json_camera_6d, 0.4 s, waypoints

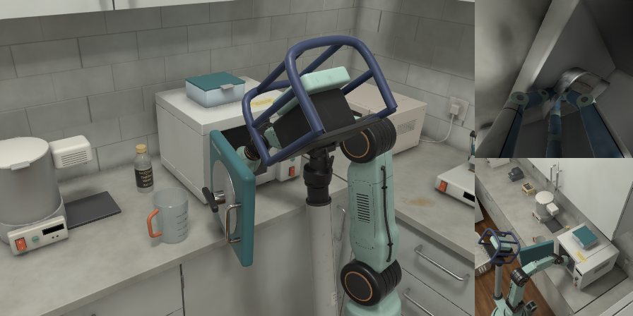R -4 50 1447, -35 44 83, -45 -85 27, 0, tips 0 -8 145, 5 6 146, -5 6 146. Camera 794, 1 -88 -47
{"arm": {"position": [-0.004, 0.050, 1.447], "rotation": [-0.822, 0.280, -0.496, -0.451, -0.852, 0.266], "gripper": 0.000, "thumb": [0.000, -0.008, 0.145], "index": [0.005, 0.006, 0.146], "middle": [-0.005, 0.006, 0.146]}}

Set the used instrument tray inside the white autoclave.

{"arm": {"position": [-0.004, 0.043, 1.443], "rotation": [-0.822, 0.280, -0.496, -0.450, -0.853, 0.264], "gripper": 0.042, "thumb": [0.000, -0.031, 0.146], "index": [0.025, 0.015, 0.147], "middle": [-0.024, 0.014, 0.147]}}
